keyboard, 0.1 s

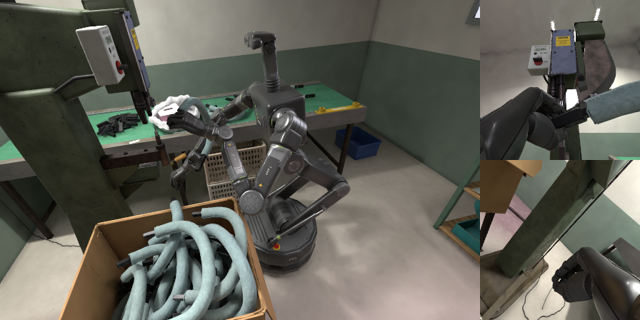R -449 921 1062, -23 96 -14, -82 -27 -51, 0, tips 15 42 124, 22 51 125, 4 49 125, -12 51 122, -27 53 110. L -308 396 883, -94 16 31, 28 88 38, 15, tips 15 -29 124, 23 -57 125, 3 -60 125, -12 -64 120, -28 -56 110. Base. Camera 1494, -4 57 82, 100 7 0

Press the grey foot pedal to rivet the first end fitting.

R> d13 f23 s1 l1 L> a1 r4 s6 k2 q2 j2 x15 ring -1 -1 1
